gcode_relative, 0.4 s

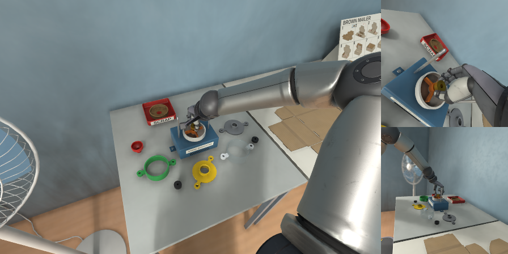R 529 -213 99, 0 -1 -100, 100 -3 0, 19, tips 12 23 104, 21 55 105, 4 54 105, -8 36 47. Base. Head -22 48. Camera 125 -32 580, 62 -26 -74, -38 -92 0

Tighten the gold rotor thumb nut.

G91 G1 X0.8 Y-0.3 Z-0.7 A0.3 B-0.3 C-41.9 S3.7
